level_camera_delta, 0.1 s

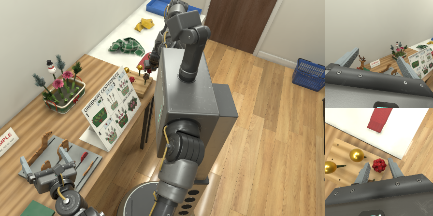R 74 1172 1448, -13 88 45, 96 0 28, 52. L -275 782 478, -61 7 79, 76 30 57, 110. Base. Camera 1295, 10 72 68, 99 -14 0

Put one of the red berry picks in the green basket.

R500506500500500500500 L500500499 B500500500
